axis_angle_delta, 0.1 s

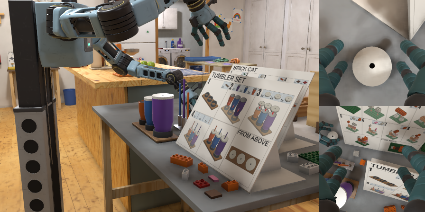R 584 -171 377, 49 35 -80, 58 -82 0, 84, tips 19 -50 131, 19 51 131, -19 50 131, -19 -50 131. L 608 130 31, 56 -32 -77, -49 -87 1, 80, tips 18 48 131, 19 -48 131, -19 -48 131, -19 48 131. Base. Camera 323 -1316 386, 6 98 -21, 100 -6 -1

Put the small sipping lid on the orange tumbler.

right position: 0.0 0.0 0.0; gripper: 8.5; thumb: 0.0 0.0 0.0; index: 0.0 0.0 0.0; middle: 0.0 0.1 0.0; ring: 0.0 -0.1 0.0
left position: 0.0 -0.1 -0.2; gripper: 5.6; thumb: 0.0 -1.2 0.0; index: 0.0 1.1 0.0; middle: 0.0 1.1 0.0; ring: 0.0 -1.1 0.0
base: 0.0 0.0 0.0
